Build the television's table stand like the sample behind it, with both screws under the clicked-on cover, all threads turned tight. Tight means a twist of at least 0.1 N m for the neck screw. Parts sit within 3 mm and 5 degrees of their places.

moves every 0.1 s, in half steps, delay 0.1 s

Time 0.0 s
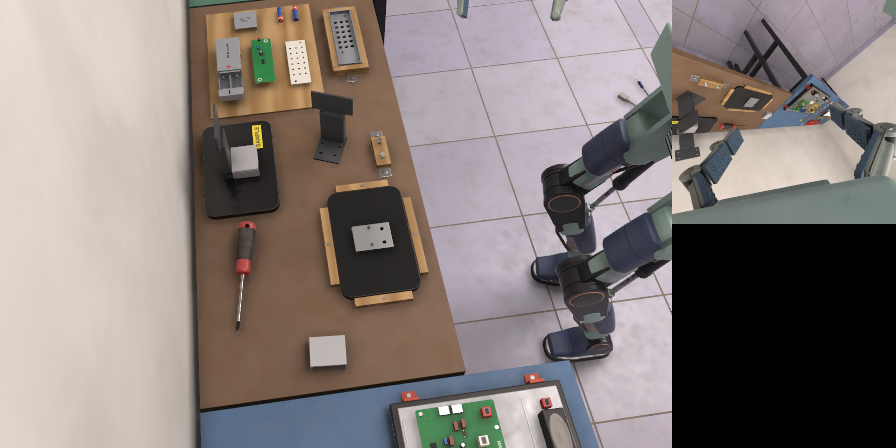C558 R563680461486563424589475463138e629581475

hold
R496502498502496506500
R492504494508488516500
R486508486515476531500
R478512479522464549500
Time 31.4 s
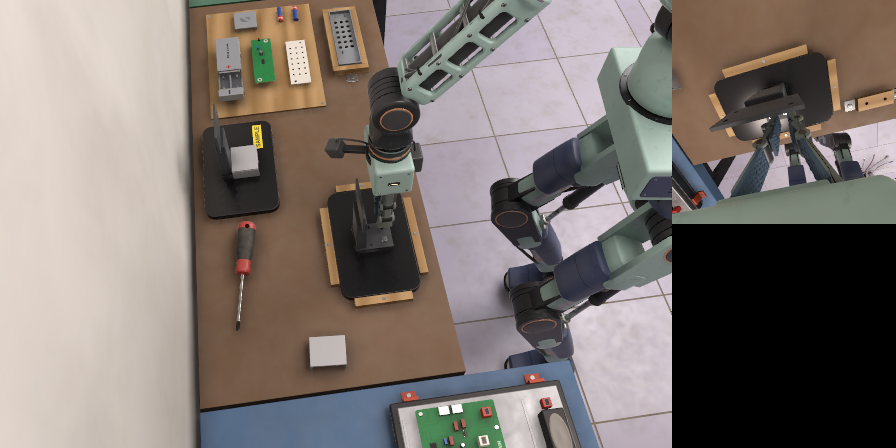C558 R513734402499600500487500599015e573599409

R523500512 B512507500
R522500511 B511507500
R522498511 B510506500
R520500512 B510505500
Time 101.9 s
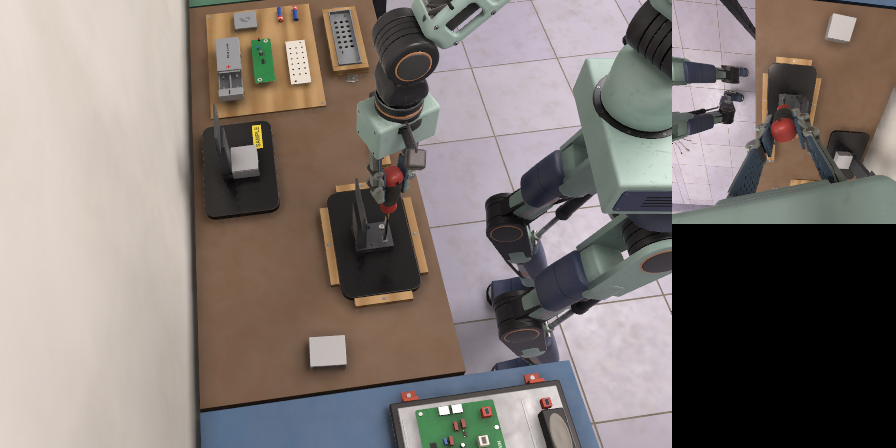C558 R514704396499600500410499457031e583582414

R499504498500614500500
R500504500500614500500
R499504498500614500500e506506472
R499504498500614500500
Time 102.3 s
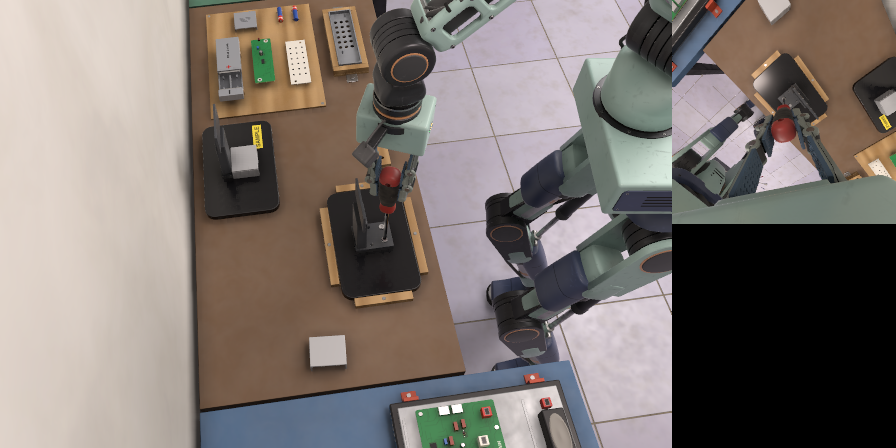C558 R514704396500600500413500549031e584583409

R500504497500614500500
R499504498500614500500
R500504500500614500500
R500504500500616500500e507508468
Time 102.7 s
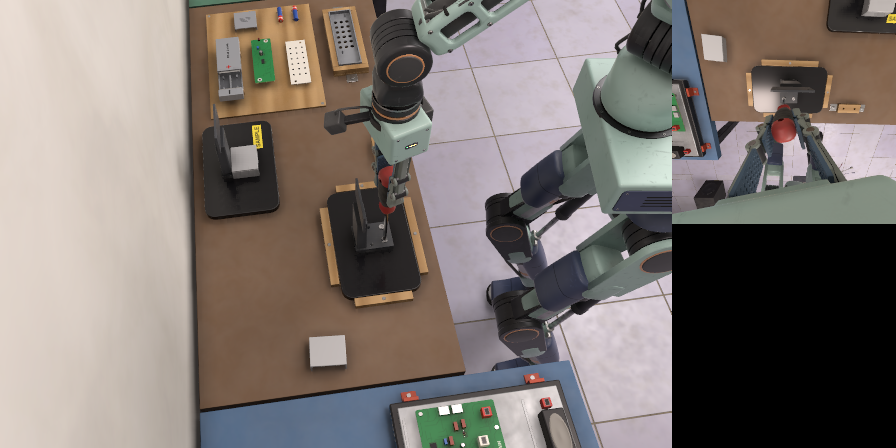C558 R513704396500600500480500598031e585584404

R500504500500614500500
R499504498501614502500
R500504500501616502500
R500504500500614500500e506514464
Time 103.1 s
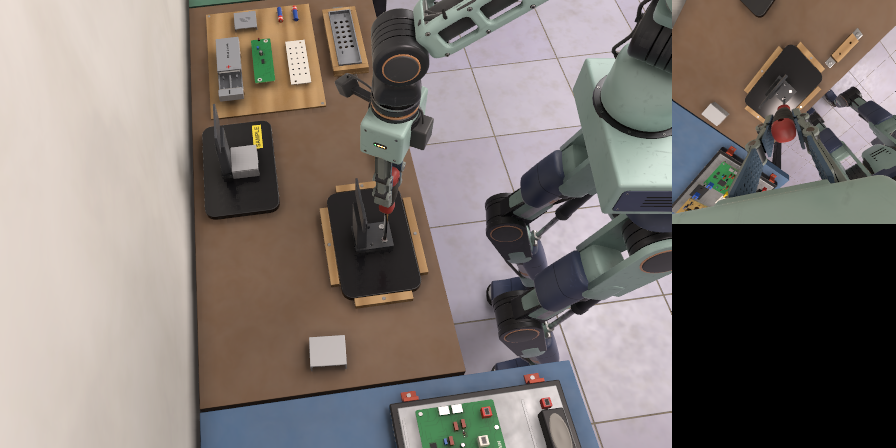C558 R513704396500600500552500586031e586585399

R498504501500614500500
R500504500501614502500
R500504500501614502500
R501504502501616502500e509524451
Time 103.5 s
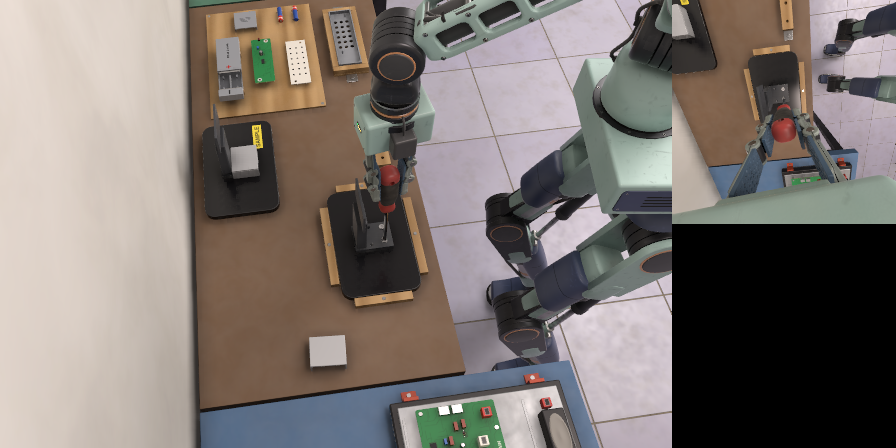C558 R513704396500600499600500507031e588589390

R501504502501616502500
R500504500503616500500
R500504500503614500500
R501502502503606500500
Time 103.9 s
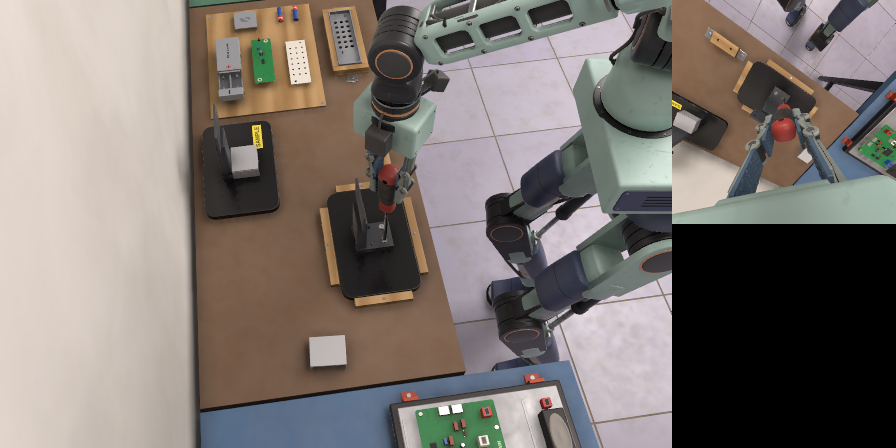C558 R513704396500600499570499429031e590595380

R503496500503568500500
R500490500503518500500
R500490500502456499500e502490512
R500496500499410498500e495476532
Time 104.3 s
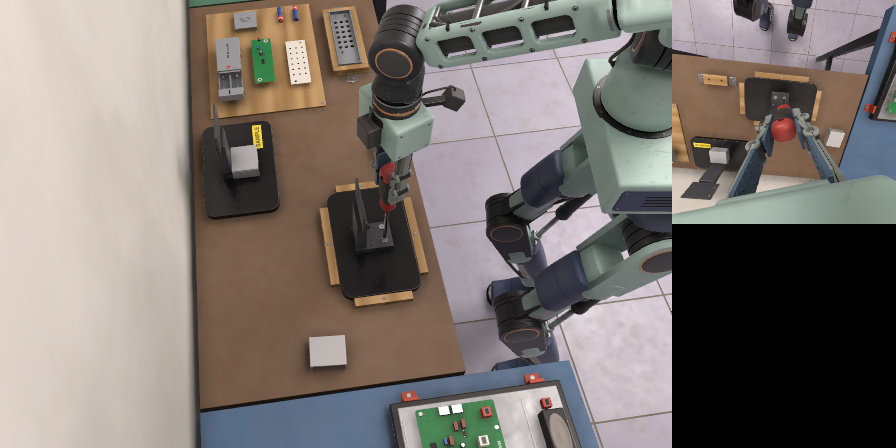C558 R514703396500600500559500419031e591596378

R497500500499390498500
R497500500500386500500
R499498498500388500500
R500498497497388500500
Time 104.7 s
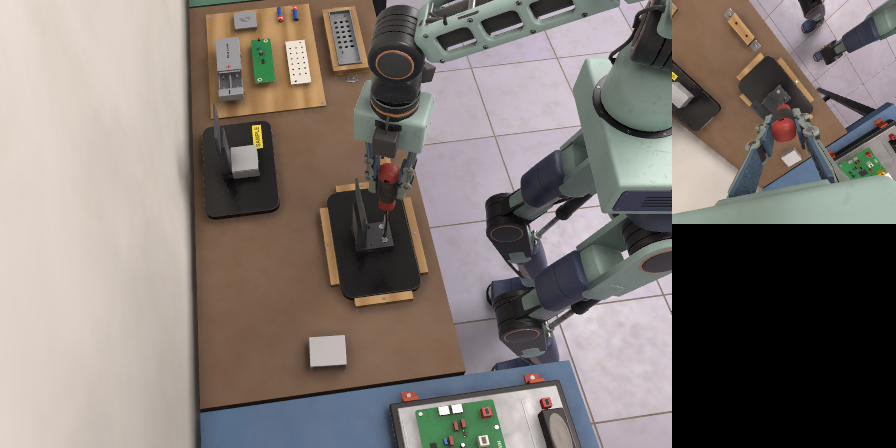C558 R513703396500600500598500480031e589591385

R499498498497388500500
R500500500499388498500e494486533
R502500499500388500500
R500500497500388500500
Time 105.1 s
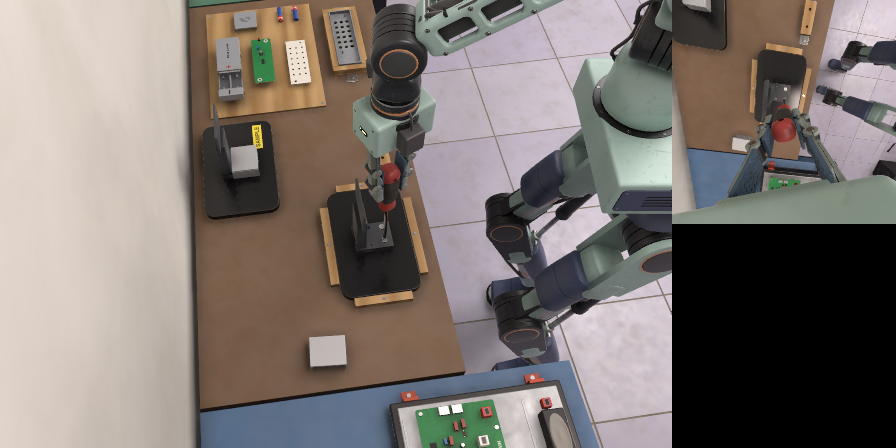C558 R513703396500600500579500561031e588587394

R500498500499388498500
R502498499499386498500
R502498499500388500500
R502500499500388500500e495494519
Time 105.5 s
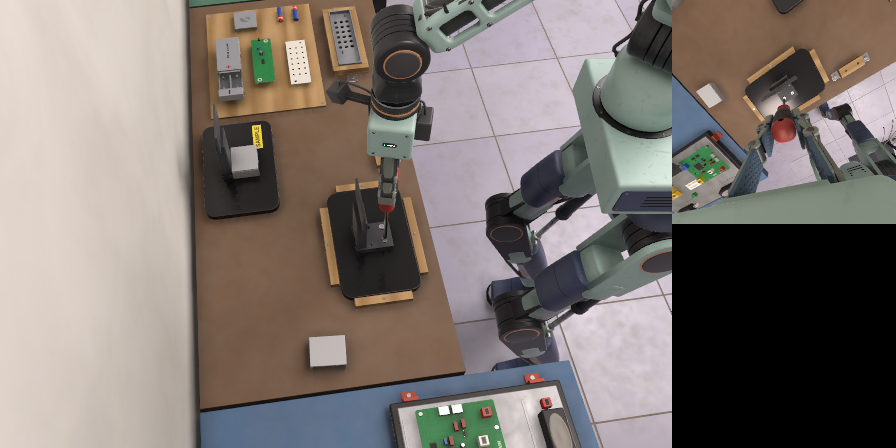C558 R513702395500600500507500600031e586584402

R500500500500386500500
R500500500500386500500
R501500502499386498500
R501500502499388498500
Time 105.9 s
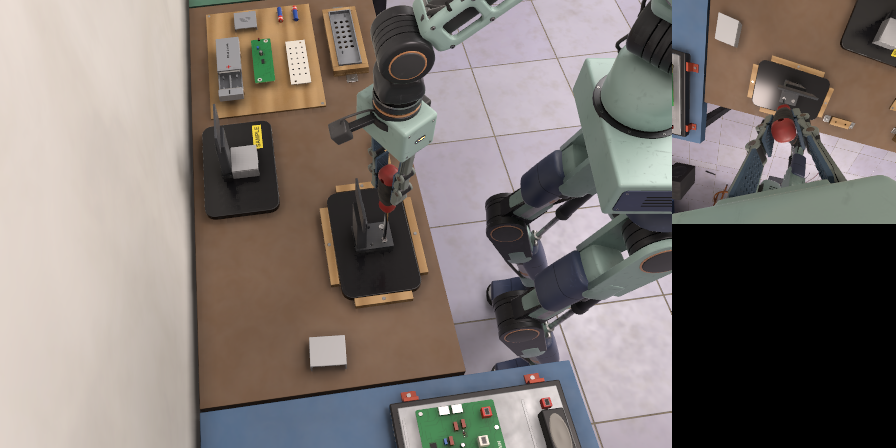C558 R514702395500600500429500570031e585583407

R501498502500388500500
R503498500500386500500e499498514
R501500502500386500500
R500502500500394500500
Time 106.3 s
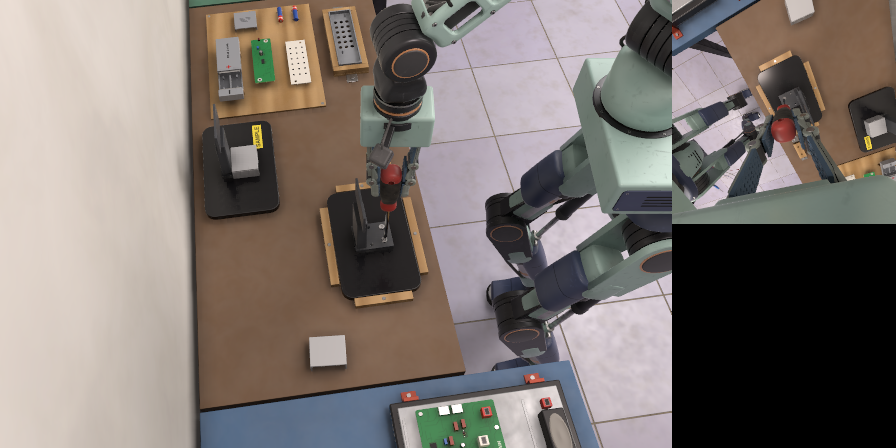C558 R514702396500600500402500482031e584582413

R498506501500434500500
R500512500
R502510499500496500500
hold
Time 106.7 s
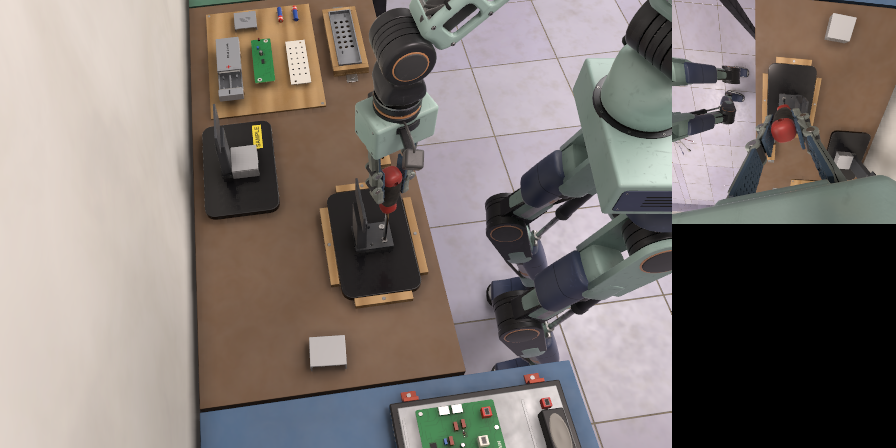C558 R514704396500600500411500454031e583582414

hold
hold
R500502500500548500500
R500504500500596500500
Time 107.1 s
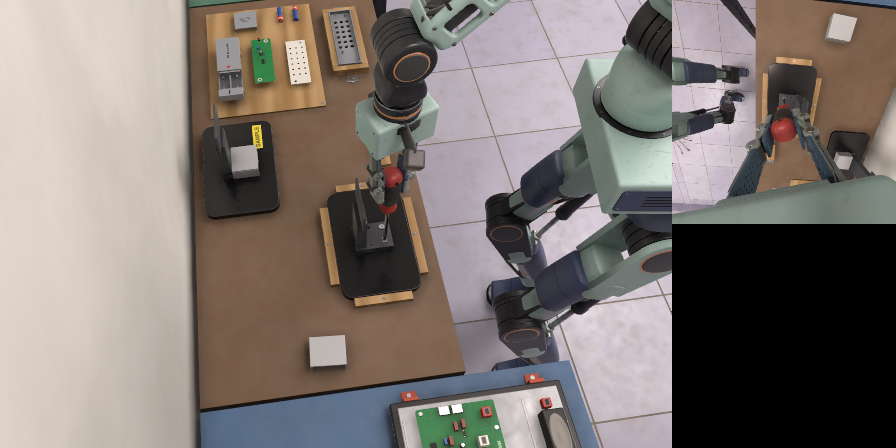C558 R514704396500600500406500467031e583582413

R500504500500612500500
R500504500500616500500e504504471
R500504500500614500500
R500504500502616499500
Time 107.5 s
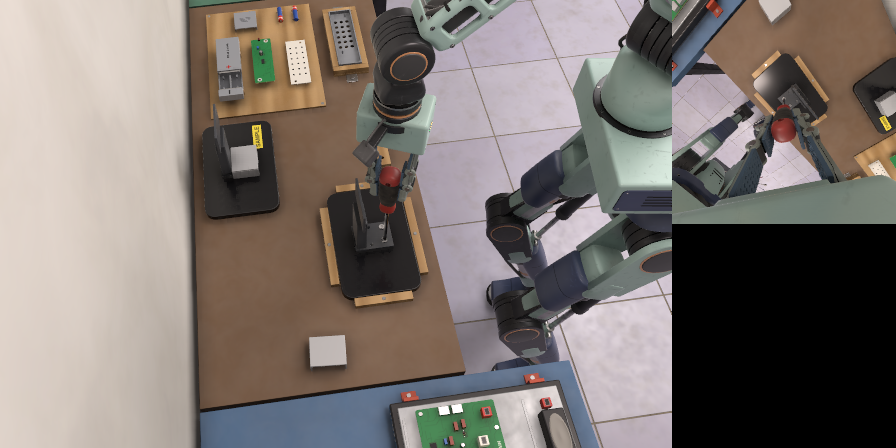C558 R514704396500600500413500549031e584582408

R500504500502614499500
R500504500500614500500
R501504502500614500500
R500504500502616499500e506512467
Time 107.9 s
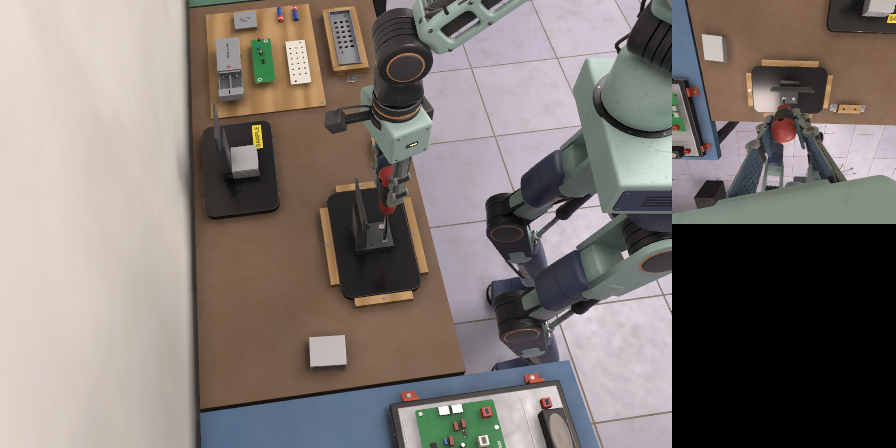C558 R514704396500600500469500595031e585583405

R500504500502614499500
R501504502502614499500
R501504502501616502500e508512462
R501504502500616500500
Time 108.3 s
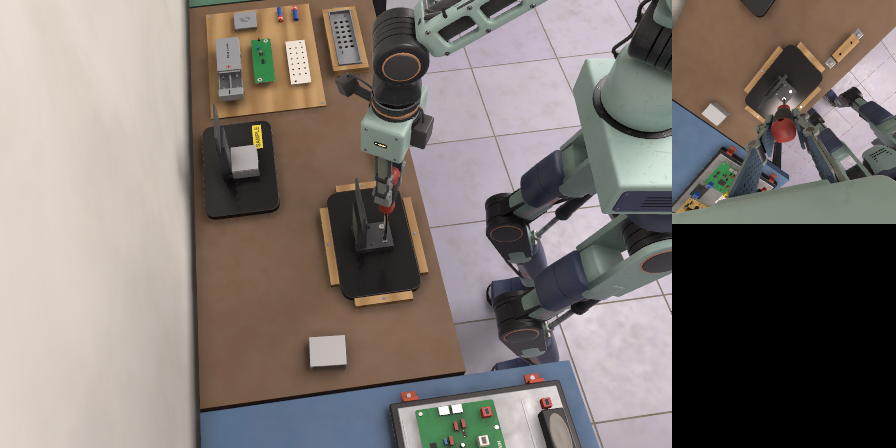C558 R513704396500600499552501586031e586585399

R503504500502614499500
R503504500502616499500
R503504500503614500500e509524451
R503504500502614499500
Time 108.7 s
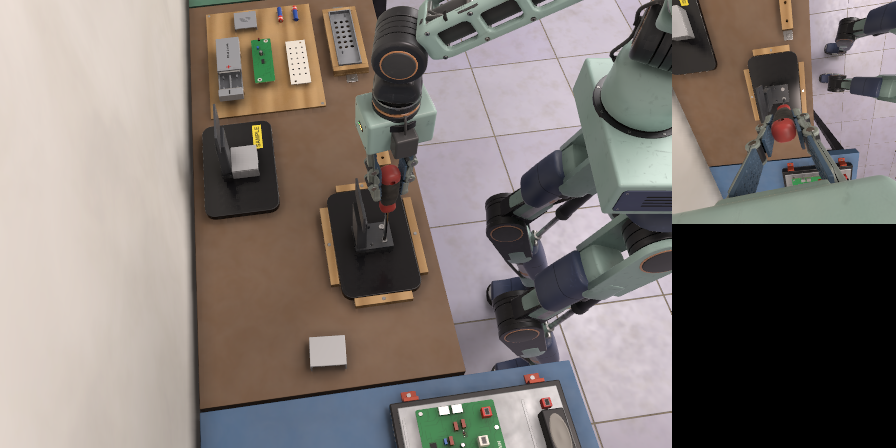C558 R514704396500600499599501517031e588588392

R503504500502616499500
R503504500502614499500
R503504500502616499500e507540442
R502502499502608499500
